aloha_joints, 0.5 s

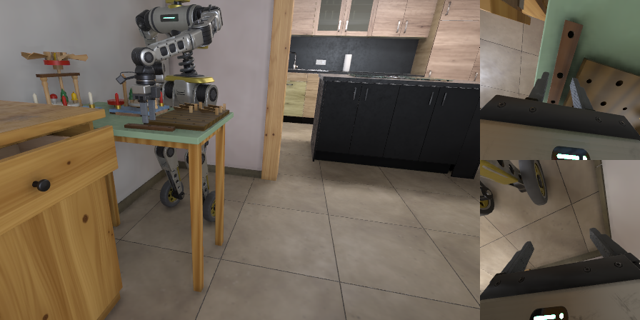R joints -32 16 -30 31 -33 2 -117, -143 -290 469, -7 5 -100, 6 -100 -5, 110. L joints 69 26 -87 38 -96 72 -58, 579 292 821, 0 0 -100, -95 -32 1, 43. Torso joints 465. Base. Camera 1265 1021 1032, -83 -42 -36, -47 88 4
[1.211, 0.450, -1.518, 0.661, -1.684, 1.254, -1.020, 0.39, -0.551, 0.276, -0.528, 0.546, -0.581, 0.029, -2.034, 1.00, 0.465, 0.000, 0.000, 0.000]

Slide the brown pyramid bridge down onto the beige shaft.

[1.176, 0.395, -1.515, 0.557, -1.679, 1.213, -1.074, 0.39, -0.551, 0.275, -0.526, 0.546, -0.582, 0.029, -2.034, 1.00, 0.465, 0.000, 0.000, 0.000]
